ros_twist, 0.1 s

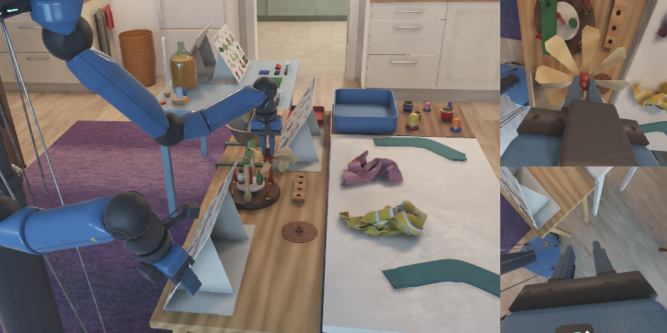R 614 92 353, -4 43 -90, 100 7 0, 35. L 213 752 249, -8 12 -99, 82 57 0, 16. Base. Camera 1248 -342 999, -63 62 -47, 71 70 -4

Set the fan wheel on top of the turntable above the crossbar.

right_twist: {linear: {x: 0.000, y: 0.000, z: 0.000}, angular: {x: 0.00, y: 0.00, z: 0.00}}
right_gripper: {position: 0.035}
left_twist: {linear: {x: -0.206, y: 0.062, z: 0.083}, angular: {x: 0.00, y: -0.02, z: 0.04}}
left_gripper: {position: 0.010}
cmd_vel: {linear: {x: 0.000, y: 0.000}, angular: {z: 0.00}}
